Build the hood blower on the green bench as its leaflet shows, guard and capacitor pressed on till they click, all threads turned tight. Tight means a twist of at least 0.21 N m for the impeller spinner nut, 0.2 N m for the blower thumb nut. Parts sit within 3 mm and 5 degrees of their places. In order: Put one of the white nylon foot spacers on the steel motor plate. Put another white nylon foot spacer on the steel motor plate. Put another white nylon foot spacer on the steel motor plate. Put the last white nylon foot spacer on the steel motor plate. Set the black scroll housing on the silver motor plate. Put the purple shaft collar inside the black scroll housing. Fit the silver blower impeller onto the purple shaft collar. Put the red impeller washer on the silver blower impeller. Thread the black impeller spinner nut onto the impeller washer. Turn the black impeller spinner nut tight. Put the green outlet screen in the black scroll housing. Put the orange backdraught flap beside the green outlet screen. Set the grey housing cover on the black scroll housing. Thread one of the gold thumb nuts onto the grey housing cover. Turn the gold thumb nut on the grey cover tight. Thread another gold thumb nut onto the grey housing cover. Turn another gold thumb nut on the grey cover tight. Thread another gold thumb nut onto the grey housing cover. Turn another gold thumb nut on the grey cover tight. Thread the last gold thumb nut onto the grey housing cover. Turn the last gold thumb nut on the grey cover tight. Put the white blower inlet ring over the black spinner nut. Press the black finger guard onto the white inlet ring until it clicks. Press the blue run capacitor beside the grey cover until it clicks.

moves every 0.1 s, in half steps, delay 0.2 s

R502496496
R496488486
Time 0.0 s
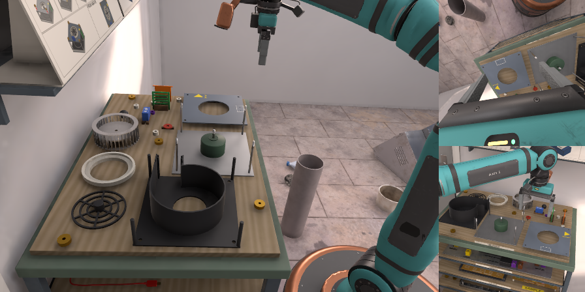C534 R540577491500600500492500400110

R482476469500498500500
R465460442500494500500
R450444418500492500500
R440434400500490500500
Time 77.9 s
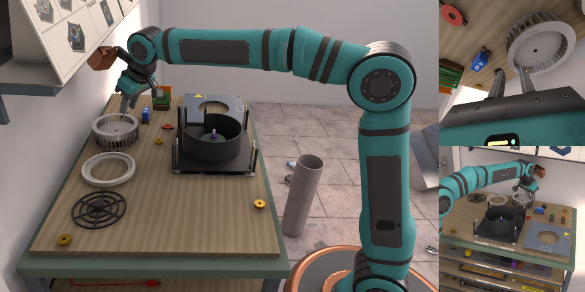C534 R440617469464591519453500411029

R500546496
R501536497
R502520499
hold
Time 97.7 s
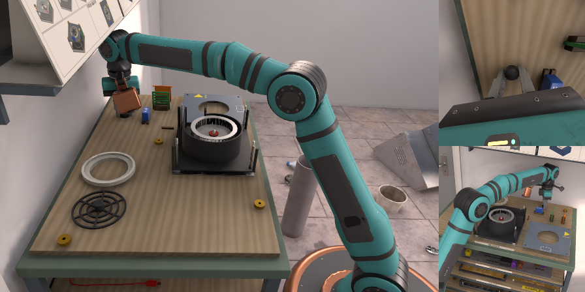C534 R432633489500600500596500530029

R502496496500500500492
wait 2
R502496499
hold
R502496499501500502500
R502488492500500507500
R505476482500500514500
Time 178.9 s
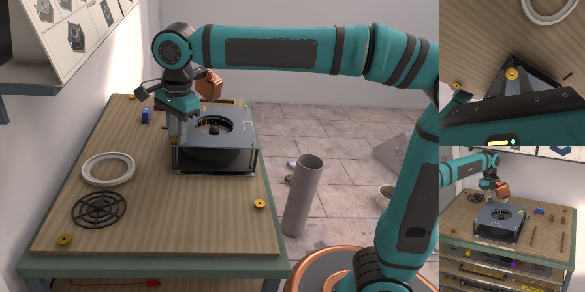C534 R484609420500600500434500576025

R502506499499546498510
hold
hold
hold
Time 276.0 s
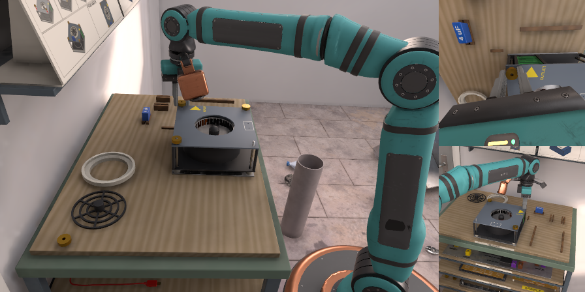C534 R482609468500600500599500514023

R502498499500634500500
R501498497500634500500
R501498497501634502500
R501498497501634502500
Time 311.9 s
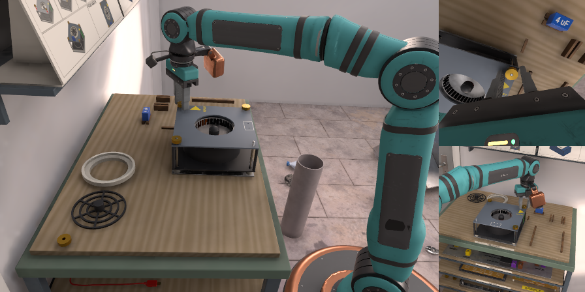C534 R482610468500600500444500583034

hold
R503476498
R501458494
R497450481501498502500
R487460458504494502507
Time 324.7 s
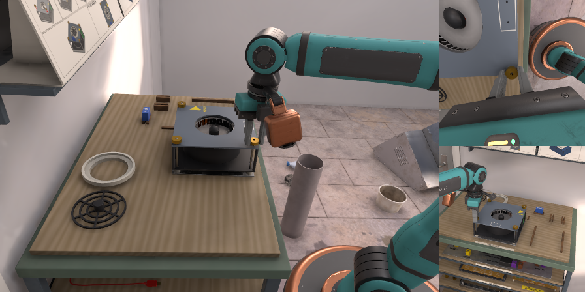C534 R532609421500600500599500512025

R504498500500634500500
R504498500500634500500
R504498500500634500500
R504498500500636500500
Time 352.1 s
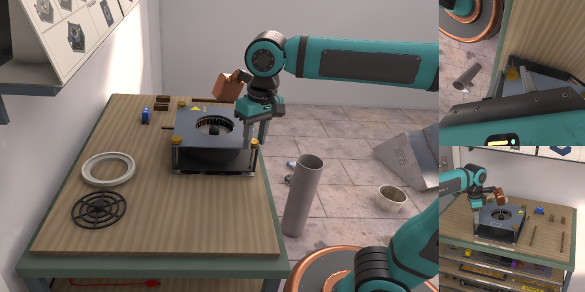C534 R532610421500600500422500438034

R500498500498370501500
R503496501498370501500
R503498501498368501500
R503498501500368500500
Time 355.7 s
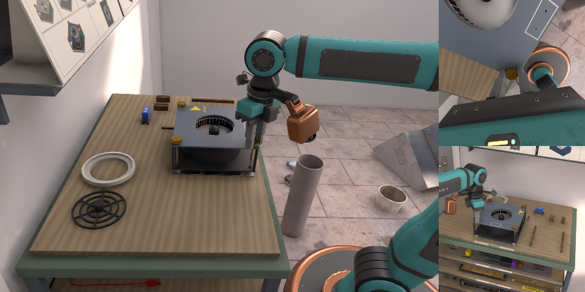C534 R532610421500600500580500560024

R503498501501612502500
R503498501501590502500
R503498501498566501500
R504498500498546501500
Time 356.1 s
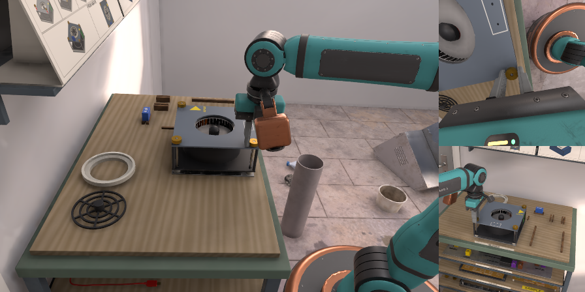C534 R532610421500600500600500495024

R504498500500540500500
R504498500500538500504
R504498500500542500500
R504498500500564500500
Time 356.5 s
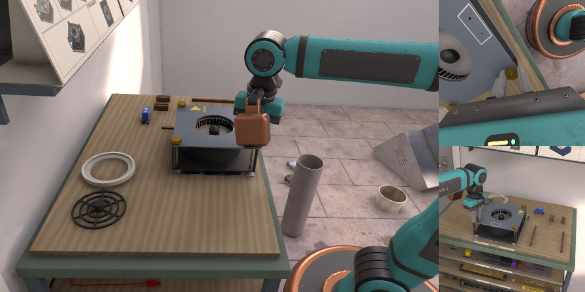C534 R532610421500600500594500465023

R504498500500590500500
R504498500500610500500
R504498500500616500500
R504498500500618500500
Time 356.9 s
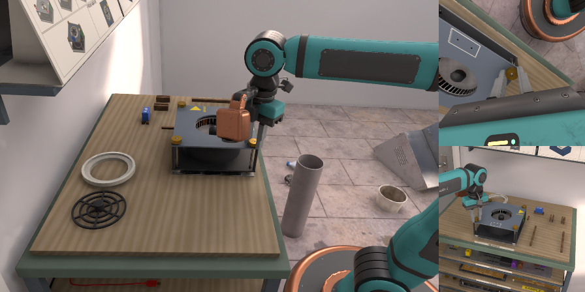C534 R532610421500600500571500429023

R504498500500614500500
R504498500500606500500
R504498500500592500500
R502498499500482500500
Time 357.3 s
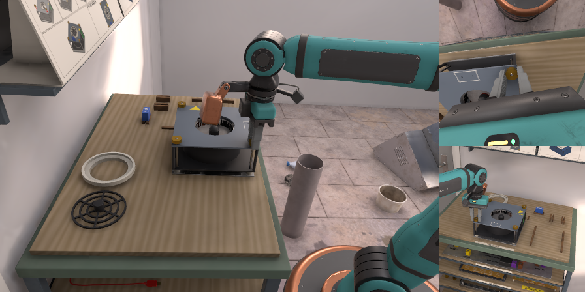C534 R532610421500600500508500400023

hold
hold
hold
hold
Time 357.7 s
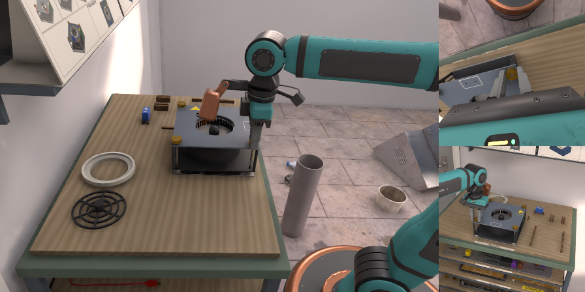C534 R532610421500600500504500400023

R502498499500520500490
R502498499500540500500
R502498499500540500500
hold
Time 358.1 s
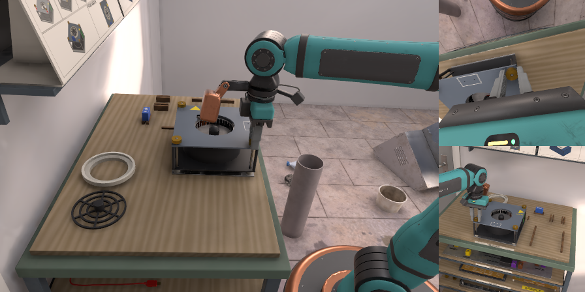C534 R532610421500600500502500400023

hold
hold
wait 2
R502498499500502500511
hold
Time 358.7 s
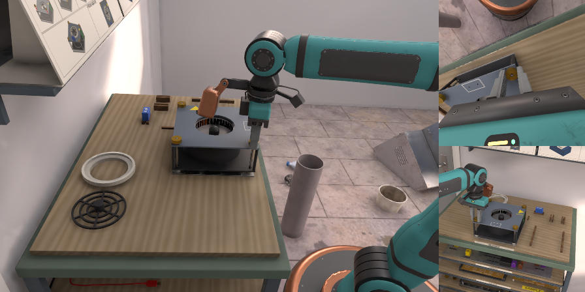C534 R532610421500600500489500401023

hold
hold
hold
hold
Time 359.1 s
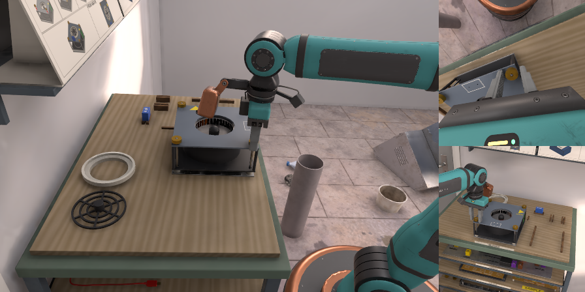C534 R532610421500600500488500401034

R501480502
R500464504
R500454519
R501456538500500500507
R501460571
R499466601
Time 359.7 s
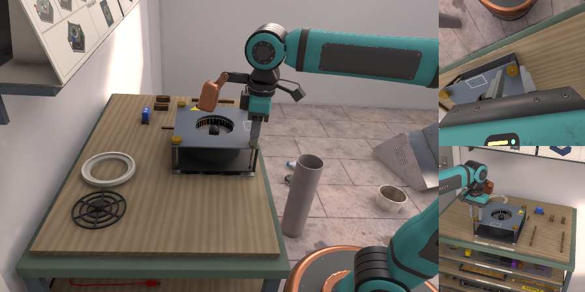C534 R532606422500600500488500401034

R498476623
R498486633
R496496634
R498504630
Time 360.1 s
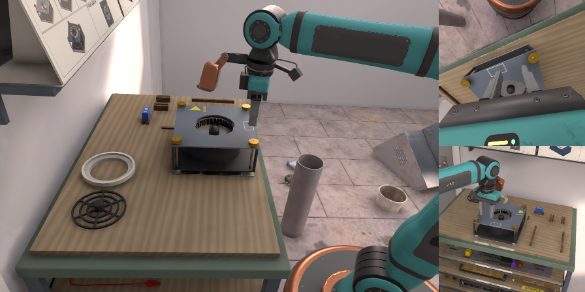C534 R531600438500600499488499401041

R497514614
R499520594
R499522565
R501520542
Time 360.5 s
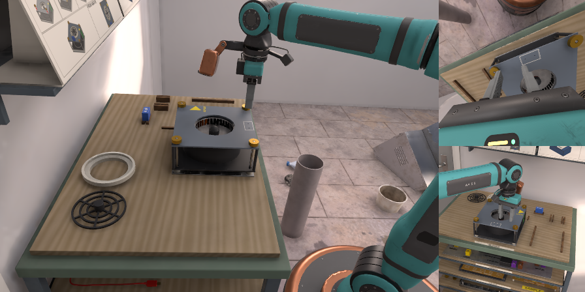C534 R531600460500600499488499401041

hold
R502506506
hold
hold
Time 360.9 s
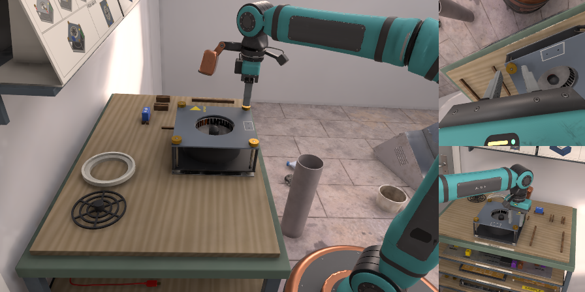C534 R530604470500600499488499401041

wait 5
R502496496
hold
hold
hold
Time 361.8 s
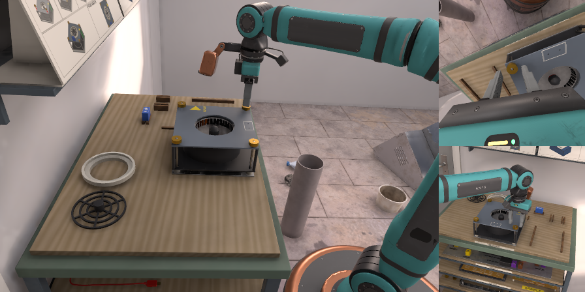C534 R530604470500600500488500401041

R502510499501500502500
R503522498
R503528498
R501524497
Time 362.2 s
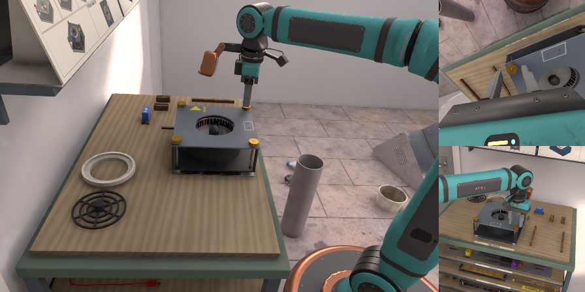C534 R530605470500600500488500401041

R501514497
hold
R502500499
R502498499500500500475
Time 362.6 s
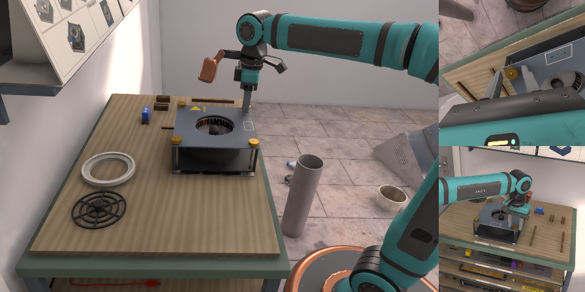C534 R530609470500600500488500401041

hold
hold
hold
hold
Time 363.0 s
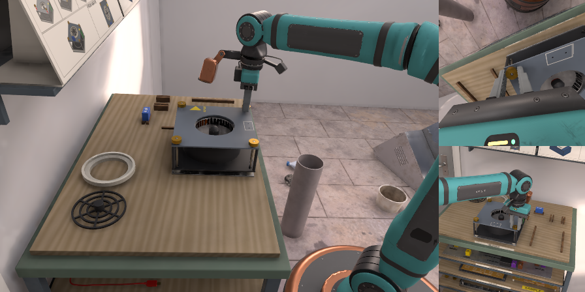C534 R530609470500600500488500401024

hold
R502498499500520500490
R502498499500536500500
R501498497500536500500
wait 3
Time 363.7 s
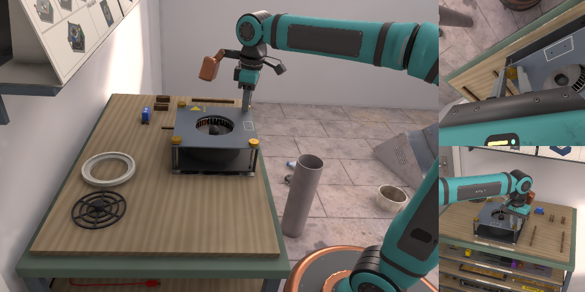C534 R530609470500600500474500403024

hold
hold
R502498499501502502511
hold
hold
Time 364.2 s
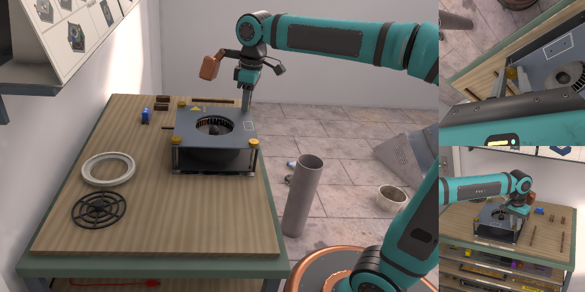C534 R530609470500600500472500404024

R503496498
hold
hold
R501480497
R498462494500500500507
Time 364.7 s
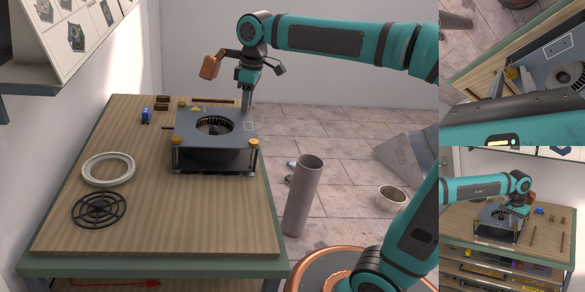C534 R530609470499600500471500404035

R488448482
R473450462499500498500
R447460439500500496500
R425474417499500491500
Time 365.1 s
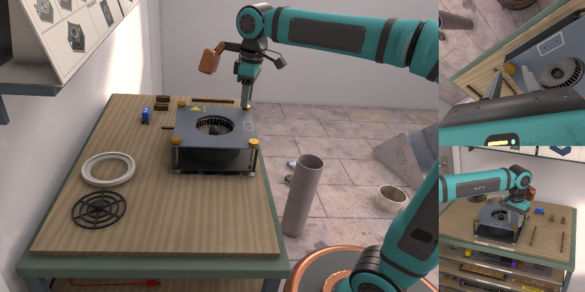C534 R529603468499600500471500404042

R408488402501500487500
R404502395500500486500
R402508392500500486500
R403510391498500489500
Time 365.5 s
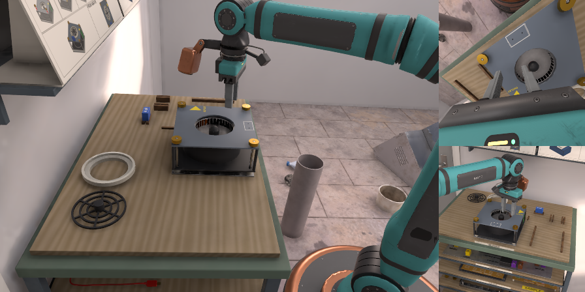C534 R516599454505600501471502404042

R404508388
R406508392499500503500
R414508401499500510500
R427510416498500516500
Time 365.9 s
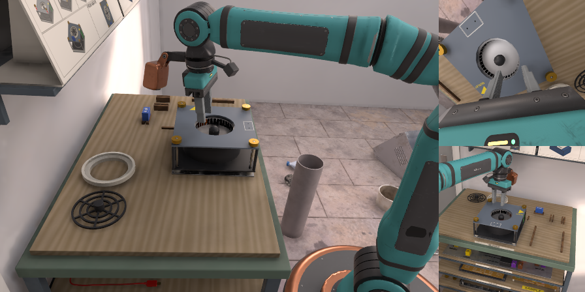C534 R498601435512599501471504404042

R445510438498500518500
R463508457498500516500
R480506477
R493502490499500506500
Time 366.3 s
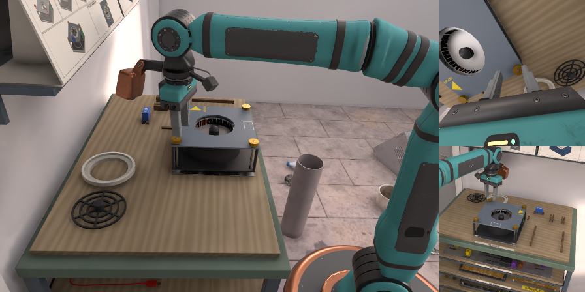C534 R485603421504600501471502404042

hold
hold
hold
hold
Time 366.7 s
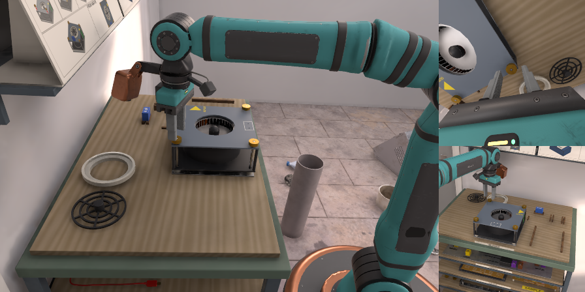C534 R484604419500600500471500404042

hold
hold
hold
R501498502
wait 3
R502510499
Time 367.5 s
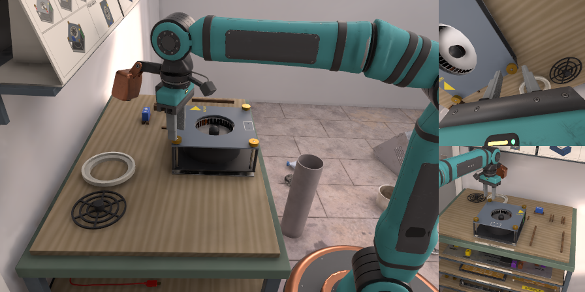C534 R484604419500600500471500404042

R502522499
R500528500
R501526502
R503516501
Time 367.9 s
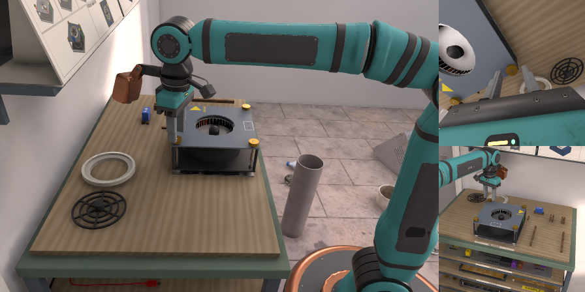C534 R484606419500600500471500404042

hold
hold
R502498499500500500474
hold
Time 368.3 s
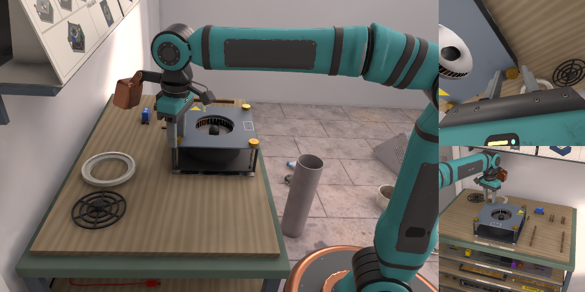C534 R484610420500600500471500404042

hold
hold
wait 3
R500498500500520500500
R500498500500536500500
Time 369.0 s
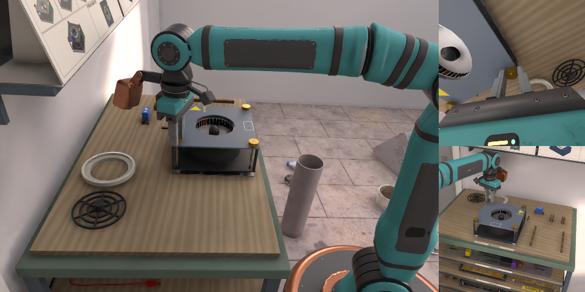C534 R484610420500600500471500404024

R503498501500534500500
R503498501
R503498501500506500490
hold
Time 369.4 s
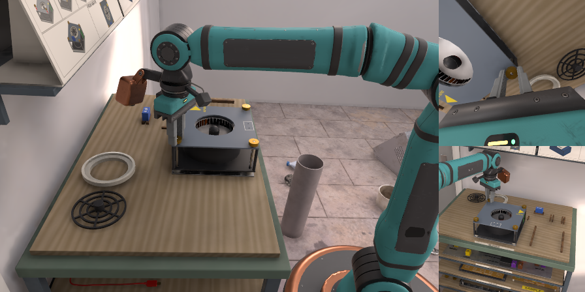C534 R483610420500600500456500410023

hold
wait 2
R503498501500516500500
R503498501500530500500
R503498501500528500500
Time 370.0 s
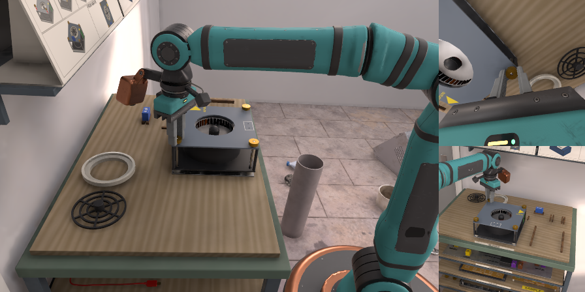C534 R483610420500600500455500411023

hold
hold
hold
R503498501501504502511
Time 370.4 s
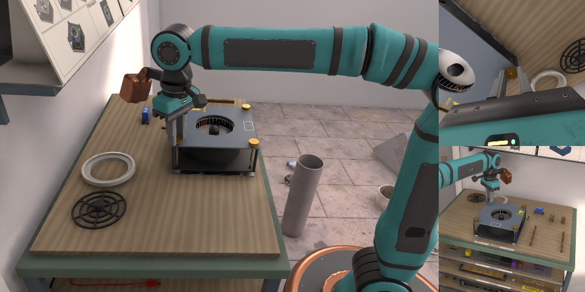C534 R483610420500600499445500417023

hold
hold
R502496499500502500500
hold
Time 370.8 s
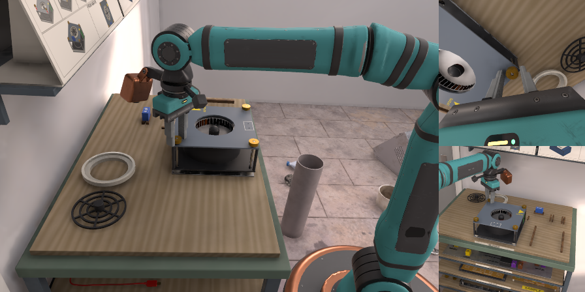C534 R484610420500600500444500417034

hold
R502498499
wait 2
R502482499501500502500
R499466503500502507487
R495460510499504517500
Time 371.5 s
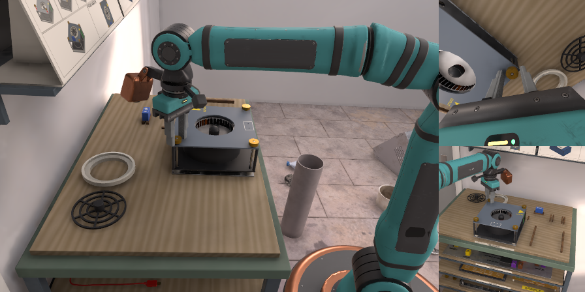C534 R484609420500600500443500418034

R487468520498508530500
R467482531496516541500
R446494535494526547500
R424522530491538537500
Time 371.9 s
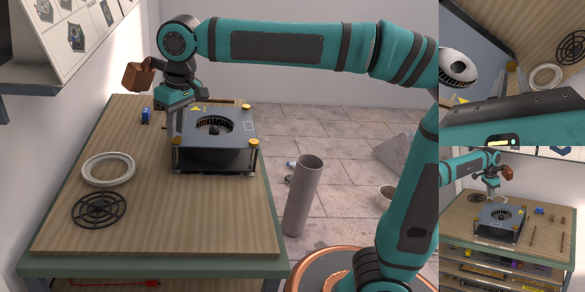C534 R482604421491600499441494419021

R415548519487550520500
R419582500486558493500
R433598484488562470500
R444590472492554458500
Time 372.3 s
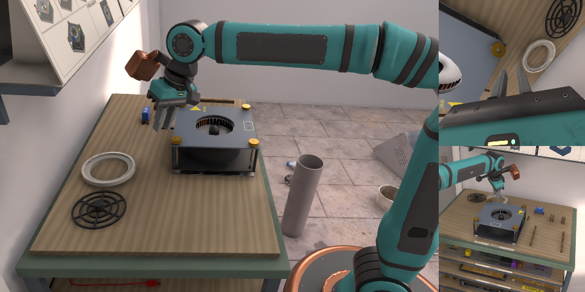C534 R471607427470595499429476434021

R451568468496544457500
R460538471499528465500
R469516477499518477500
R484502489
